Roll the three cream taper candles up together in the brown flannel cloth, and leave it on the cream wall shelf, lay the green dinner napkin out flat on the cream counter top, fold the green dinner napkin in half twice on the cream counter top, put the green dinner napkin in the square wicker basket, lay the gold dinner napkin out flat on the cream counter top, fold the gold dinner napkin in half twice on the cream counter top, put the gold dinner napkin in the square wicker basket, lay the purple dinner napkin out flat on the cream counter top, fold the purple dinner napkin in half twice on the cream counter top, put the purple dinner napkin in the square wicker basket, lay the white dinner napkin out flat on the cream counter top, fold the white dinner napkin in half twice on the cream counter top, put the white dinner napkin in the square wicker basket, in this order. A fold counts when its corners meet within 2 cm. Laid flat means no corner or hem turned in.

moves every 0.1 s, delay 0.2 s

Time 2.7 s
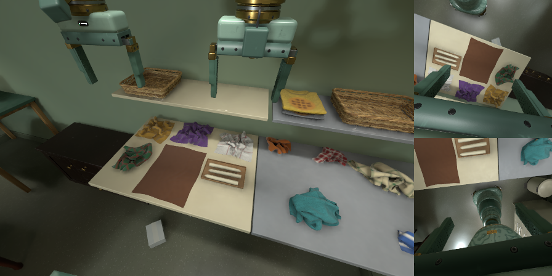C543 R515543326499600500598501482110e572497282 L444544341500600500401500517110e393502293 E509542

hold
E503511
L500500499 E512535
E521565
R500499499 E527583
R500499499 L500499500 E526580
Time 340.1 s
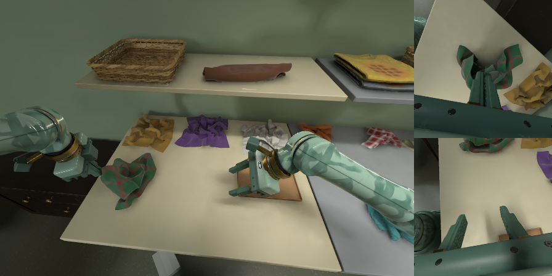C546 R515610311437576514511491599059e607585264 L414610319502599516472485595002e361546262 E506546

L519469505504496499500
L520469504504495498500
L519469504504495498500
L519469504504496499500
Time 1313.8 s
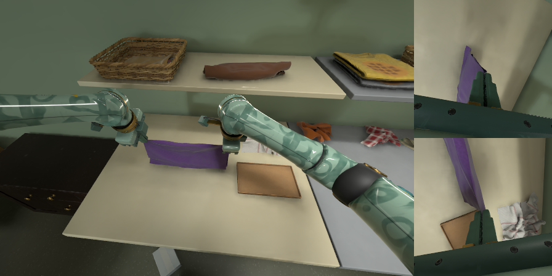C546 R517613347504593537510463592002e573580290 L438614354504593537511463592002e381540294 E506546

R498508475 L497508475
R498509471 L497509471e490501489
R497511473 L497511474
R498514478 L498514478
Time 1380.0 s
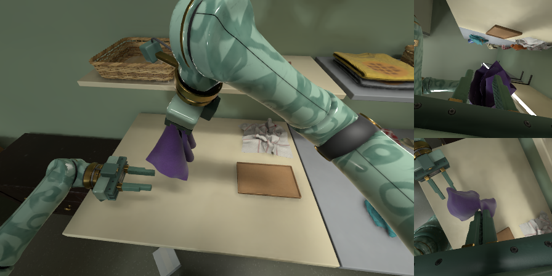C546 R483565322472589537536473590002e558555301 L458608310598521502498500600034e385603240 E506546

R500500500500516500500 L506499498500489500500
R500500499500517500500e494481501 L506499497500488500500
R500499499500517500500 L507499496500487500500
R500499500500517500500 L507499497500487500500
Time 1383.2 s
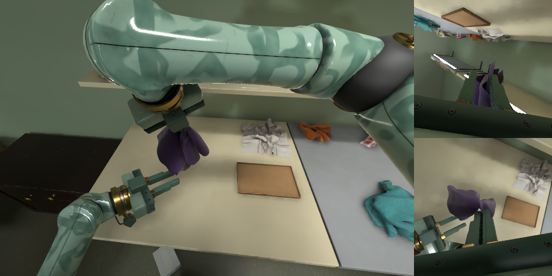C546 R483565322508588546589473536002e549527300 L475608314582521554445500584024e414615216 E506546

L505501503
hold
hold
hold
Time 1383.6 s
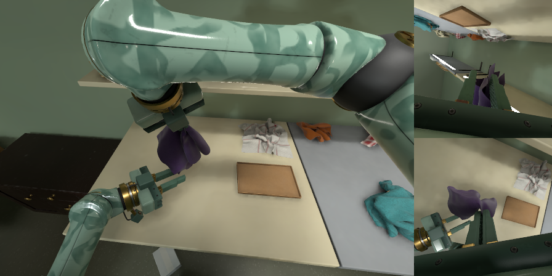C546 R483565322508588546589473536002e549526300 L478609316582521554445500584024e417617219 E506546

hold
hold
L500499499500500500492
hold
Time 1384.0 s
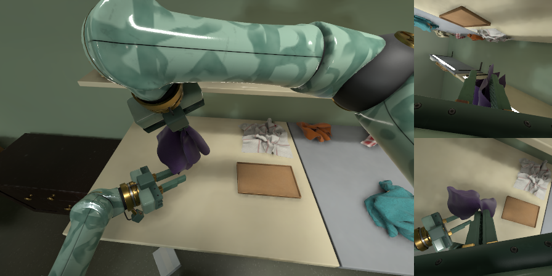C546 R483565322508588546589473536002e549526300 L478609316582521554445500584024e417617219 E506546

hold
L500500500
L500500500500500500493
hold
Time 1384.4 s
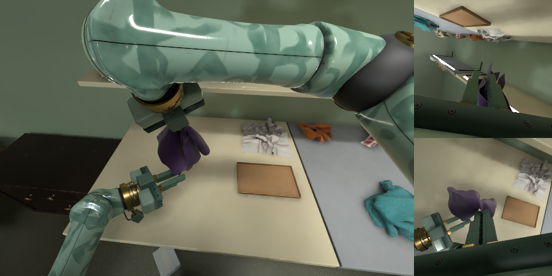C546 R483565322508588546589473536002e549526300 L478609316582521554445500584016e417617219 E506546

hold
hold
L501500500500500500495
hold
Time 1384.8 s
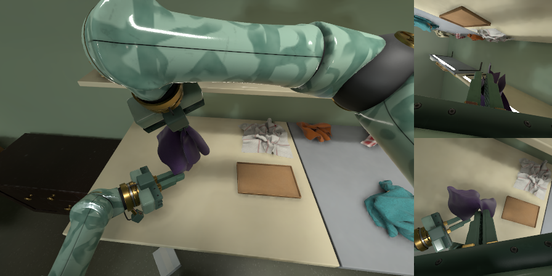C546 R483565322508588546589473536002e549526300 L478609316582521554445500584008e417617219 E506546

L500499500
hold
hold
hold
hold
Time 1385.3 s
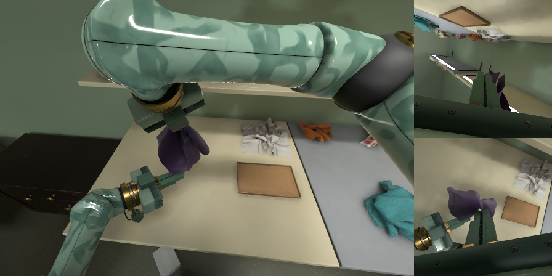C546 R483565322508588546589473536002e549526300 L478609316582521554445500584002e417617219 E506546

hold
L500500499
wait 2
R500500500500499501500 L498499499500501501500
R500501500501498501500 L495499498499502501500
R501502499501496500500 L490498497499503502500
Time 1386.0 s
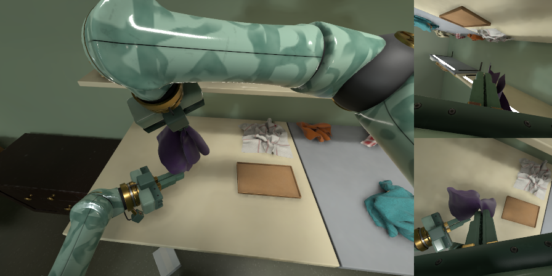C546 R483565322508588546589473536002e549526300 L478609316582521554445500584002e417617219 E506546

R501503499501496500500 L486497496499503502500
R501504500501496501500 L483496495499503502500
R502504500501495501500 L481495495499504502500
R502505499500494501500 L481495495498505503500e475491505
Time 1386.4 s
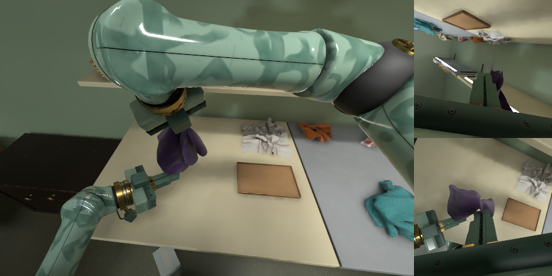C546 R483566321505588547588473540002e551529301 L474608315583524550448500585002e410615220 E506546

R501506499500494500500 L481494496498505503500
R502506499501495500500 L482494497499504503500
R502505500501494501500 L483493498499504503500
R502505500501493502500e509522502 L485492499499505505500
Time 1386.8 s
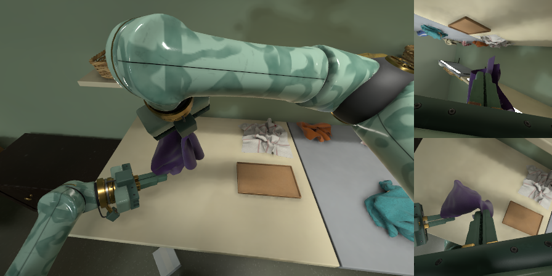C546 R483568321500588548584474547002e553534301 L466606313585529544454500589002e399611222 E506546

R501506500502491502500e509525501 L486491501500505507500
R501507500502490503500 L486488502501505508500
R501507499502490503500 L486486501501506509500
R502508499502490503500 L486484501501506509500
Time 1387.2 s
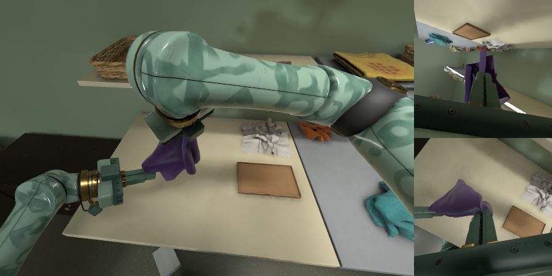C546 R484570321493587550579474556002e557542302 L459603313585535539459498591002e389605226 E506546

R502508500502489503500 L486482502501506509500
R502508500502489503500 L487480502502506509500
R502508499503488504500 L488479502502507510500e478474523
R501508499503488504500 L490479502501507510500
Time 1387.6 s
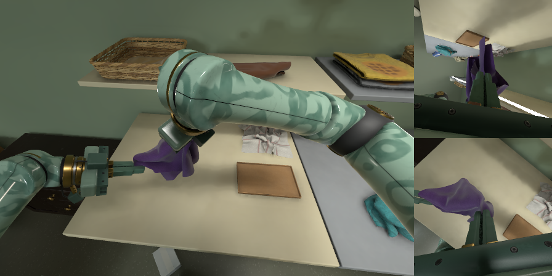C546 R485574321481585550570476567002e562554301 L452596314583546532468491594002e378596235 E506546

R501508500502489503500e507532490 L492478503501506510500
R500507500502489503500 L494479502501506509500
R499506499502489503500 L496480502501506508500
R499506499502490503500 L499479502503505508500
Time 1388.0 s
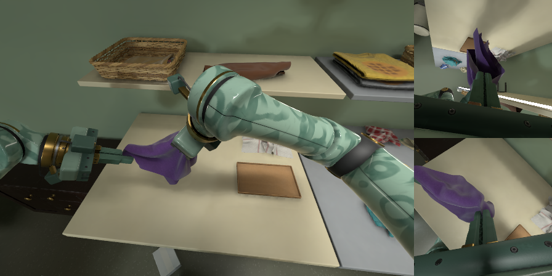C546 R485578321468582549559477577002e566567297 L448587315577558526479485597002e368583245 E506546

R499506499502490503500 L501477503504505507500
R498506498502490503500 L504476503504505506500
R498505499502490504500 L505474504504505506500
R498506499502489504500 L506473504505505506500e501479523
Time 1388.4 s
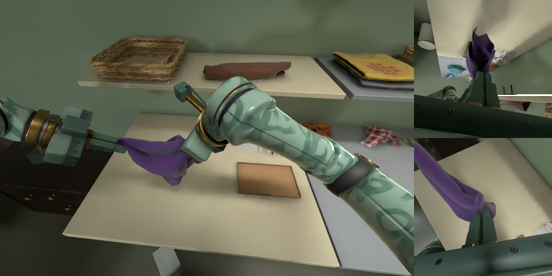C546 R485581321458579545547477585002e569577293 L447578316572566522489480597002e363569254 E506546

R498506499502489503500 L506473504505505506500e507491527
R497505499501490503500 L507474504504505506500
R497505499501491503500 L507475504504505506500
R498504498502491503500 L506478503504505505500
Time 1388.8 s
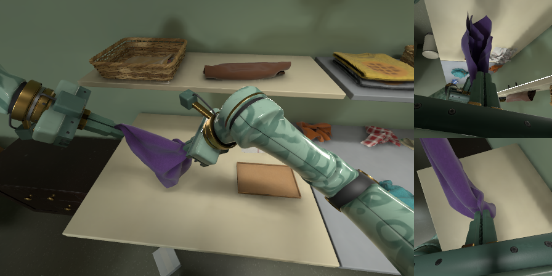C546 R484583321447575540534476591002e571584288 L449567318567571522498473596002e363559264 E506546

R499503498502492503500 L505482502504504505500
R499502498501493502500 L504487501503503504500
R499501499501494502500 L503491501503503503500
L501495501502502502500
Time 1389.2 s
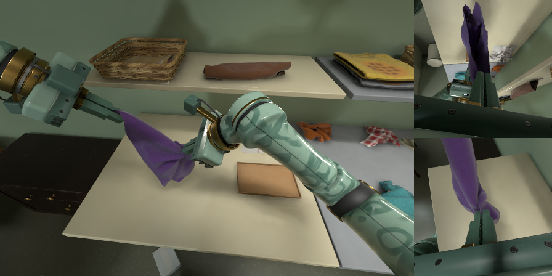C546 R483585320439572534522475594002e572588285 L451558319562576521507468594002e368557275 E506546

hold
hold
hold
hold
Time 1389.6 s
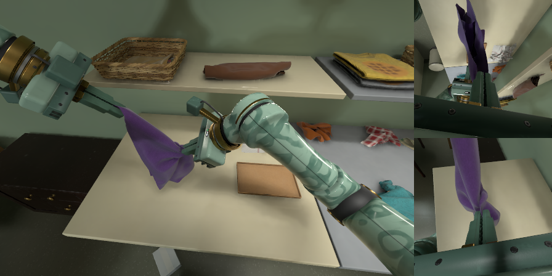C546 R483586320436570531518475595002e573589284 L452556320560577522511466593002e369556278 E506546

hold
hold
hold
hold
